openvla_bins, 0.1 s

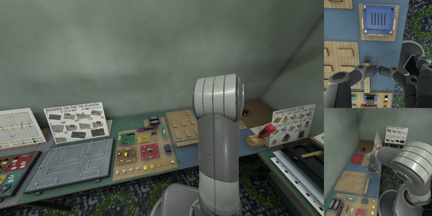R 350 217 774, 0 73 68, 17 67 -72, 1, tips 0 -15 158, 30 100 174, 0 10 160, -30 100 173. Base. Camera 824, 0 -73 -68

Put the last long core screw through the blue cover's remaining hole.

149 126 125 128 142 142 0 128 128 128 128 128 128 128 128 128 128 128 128 128 128 128
